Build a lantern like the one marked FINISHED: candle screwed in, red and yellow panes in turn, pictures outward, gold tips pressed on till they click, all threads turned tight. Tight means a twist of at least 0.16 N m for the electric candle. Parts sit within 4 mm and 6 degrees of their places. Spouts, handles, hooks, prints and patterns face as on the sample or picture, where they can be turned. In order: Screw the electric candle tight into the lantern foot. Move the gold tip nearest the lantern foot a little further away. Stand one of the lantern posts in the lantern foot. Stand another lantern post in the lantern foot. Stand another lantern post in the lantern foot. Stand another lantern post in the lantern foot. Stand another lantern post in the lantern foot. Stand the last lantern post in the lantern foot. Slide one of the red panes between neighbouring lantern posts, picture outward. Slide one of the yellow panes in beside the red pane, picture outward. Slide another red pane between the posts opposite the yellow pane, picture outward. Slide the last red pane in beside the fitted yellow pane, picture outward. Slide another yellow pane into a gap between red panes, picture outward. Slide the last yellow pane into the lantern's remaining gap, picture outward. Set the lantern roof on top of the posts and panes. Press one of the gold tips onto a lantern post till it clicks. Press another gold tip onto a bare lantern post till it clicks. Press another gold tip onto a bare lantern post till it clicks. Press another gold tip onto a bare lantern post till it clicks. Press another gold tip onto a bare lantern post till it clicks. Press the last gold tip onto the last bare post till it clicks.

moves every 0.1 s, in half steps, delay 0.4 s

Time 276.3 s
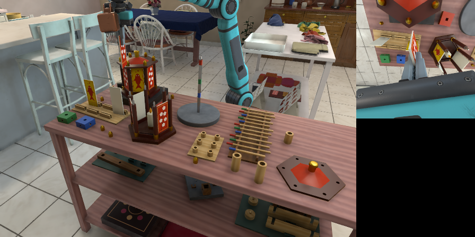C531 R442564514500600500599500487003

R546538478498452500500
R545540476498452500500
R543542474500452500500
R543542474500450500500
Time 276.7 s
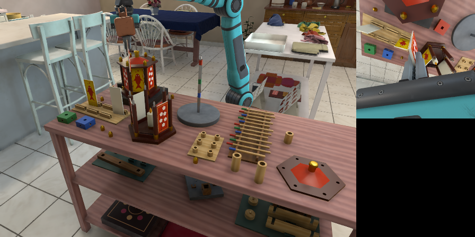C531 R450568511500600500599500516003

R543542474500450500500
R543542474500450500500
R543540474500450500500
R544540472500450500500
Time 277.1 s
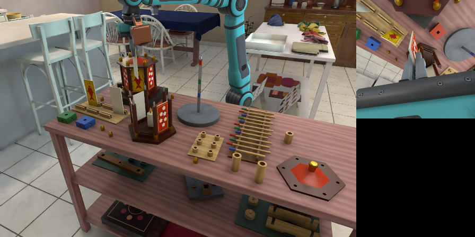C531 R457575507500600500590500543003

R544540470500450500500
R544540470500452500500
R542542469500452500500
R542544469500452500500
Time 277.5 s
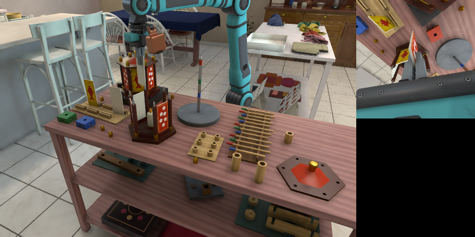C531 R463582503500600500574500567003

R542546469498450500500
R540552471498452500500
R532558477500462500500
R525562483500472500500
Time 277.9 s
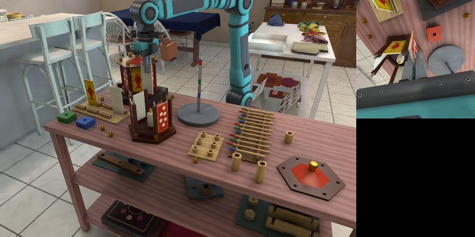C531 R470588498499600500555500583003

R515544489
R509524496
hold
hold
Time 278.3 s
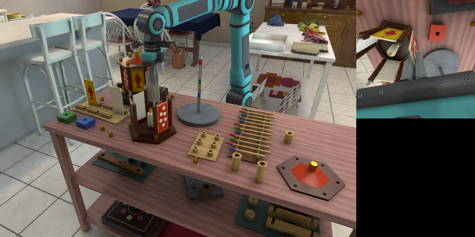C531 R477598493499600500528500596003

hold
R508496500
R513496497
R513498491
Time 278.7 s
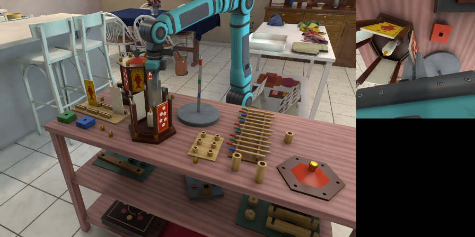C531 R478605491500600500521500598003

R506502485
R500504482
R497508479
R499508479500498500500
R498512481
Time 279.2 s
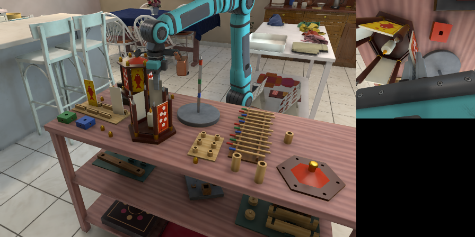C531 R480604491500600500521500598003

R499514487
R501518494
R502520500
R502518500
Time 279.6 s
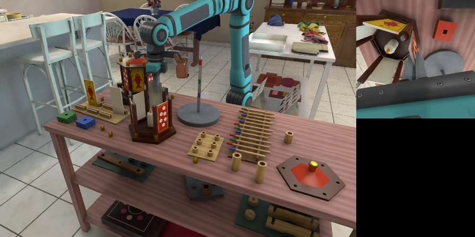C531 R479606487500600500521500598003

R502512500
hold
hold
hold
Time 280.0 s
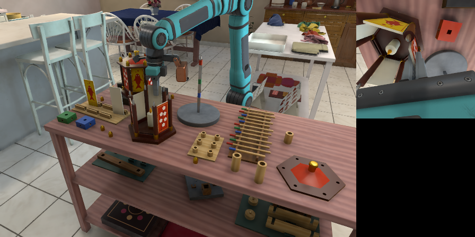C531 R479609486500600500521500598003

R501506502
R501514502
R502520500
R502518500500500500512
R502512500
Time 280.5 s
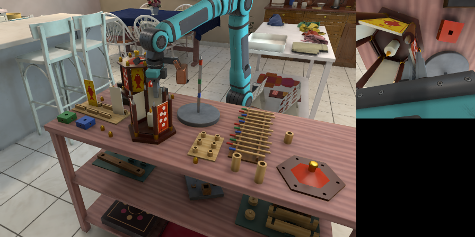C531 R479611486500600500521500598003

hold
hold
R504494501
R504476501
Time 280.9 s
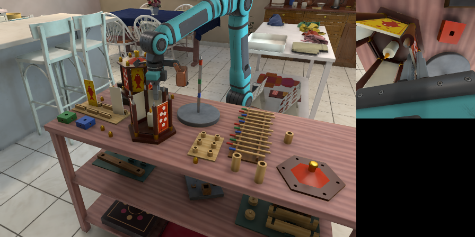C531 R479614486500600500521500598015

R502452500
R501420502
R497398503500502500511
R478394513
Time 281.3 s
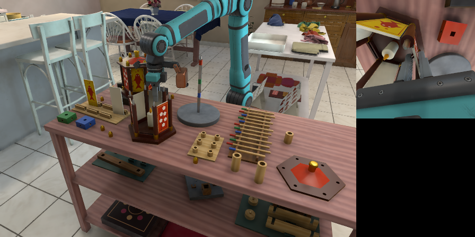C531 R479615486500600500521500598015

R453406524500504500500
R421434538500506500500
R397460549500508500500
R381484558500510500500
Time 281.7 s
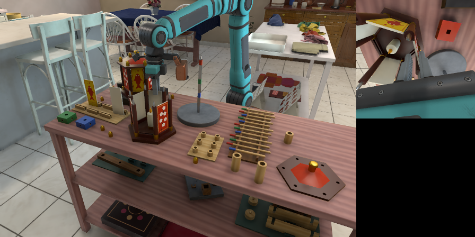C531 R479605486500600500521500598025

R374498560500510500500
R374506562500510502500
R374508560501510502500
R374508560501510502500
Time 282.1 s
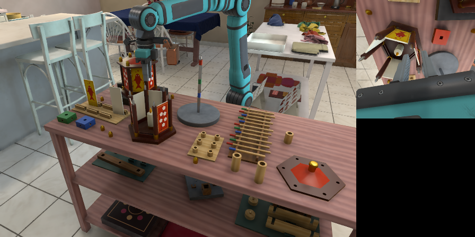C531 R468592491500600500524500597026

R374508560502510500500
R374508562500510500500
R374508562500510502500
R374506560500510502500
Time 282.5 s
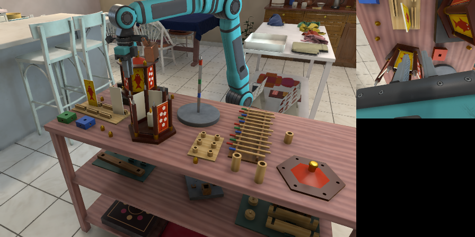C531 R447593500500600499529500596026

R374508560501510502500
R377512559502510500500
R385520557502510500500
R409532546500508502500
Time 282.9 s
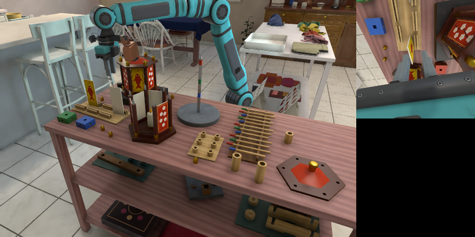C531 R425595510501600500535500594026

R437542532500506502500
R469534517
R488518507
hold
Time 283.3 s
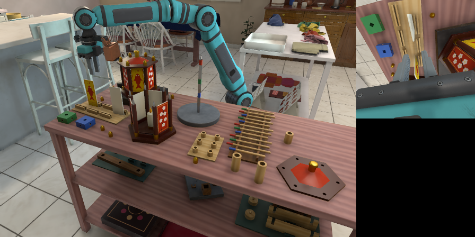C531 R405597519501600500540500592026

hold
hold
R501514502
R500530502
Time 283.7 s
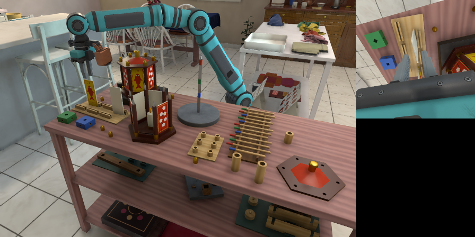C531 R396603523500600500542500591026

R500550502
R502558500
R504554501
R504542501
